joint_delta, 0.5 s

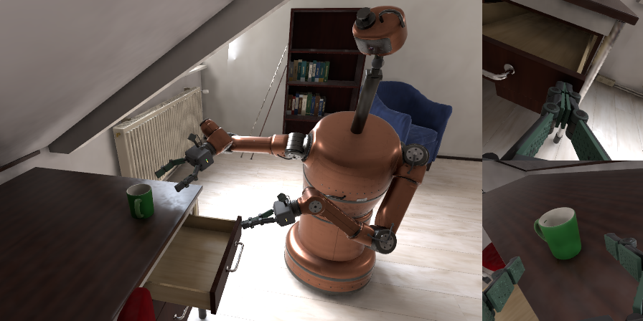R joints -17 74 73 117 -132 67 -137, 622 -685 244, 77 -54 -34, -58 -82 0, 125. L joints 68 -6 -51 104 24 -60 9, 565 -407 59, 19 -91 -37, -98 -21 0, 0. Torso joints 17. Camera 1453 -246 742, -89 -18 -42, -20 98 1

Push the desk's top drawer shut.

R500499501500501499499500 L687383440184501675607500
